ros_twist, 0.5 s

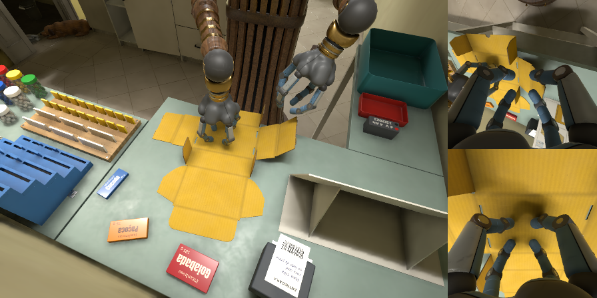R 567 -21 821, 0 0 -100, 66 75 0, 51, tips 0 -35 179, 36 0 179, 0 35 179, -36 0 179. L 468 184 944, 19 -35 -92, -71 60 -37, 46, tips 0 33 179, 33 0 179, 0 -33 179, -33 0 179. Base. Camera 1060 137 1463, -55 -16 -82, -28 96 1

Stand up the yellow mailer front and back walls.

right_twist: {linear: {x: 0.001, y: 0.000, z: 0.000}, angular: {x: 0.00, y: 0.00, z: 0.00}}
right_gripper: {position: 0.051}
right_thumb: {thumb_x: 0.000, thumb_y: 0.000, thumb_z: 0.000}
right_index: {index_x: 0.000, index_y: 0.000, index_z: 0.000}
right_middle: {middle_x: 0.000, middle_y: 0.000, middle_z: 0.000}
right_ring: {ring_x: 0.000, ring_y: 0.000, ring_z: 0.000}
left_twist: {linear: {x: -0.101, y: -0.117, z: -0.068}, angular: {x: 0.44, y: -0.50, z: 0.15}}
left_gripper: {position: 0.035}
left_thumb: {thumb_x: 0.000, thumb_y: -0.002, thumb_z: 0.001}
left_index: {index_x: 0.000, index_y: 0.000, index_z: 0.001}
left_middle: {middle_x: 0.000, middle_y: 0.000, middle_z: 0.001}
left_ring: {ring_x: 0.000, ring_y: 0.000, ring_z: 0.001}
cmd_vel: {linear: {x: 0.000, y: 0.000}, angular: {z: 0.000}}
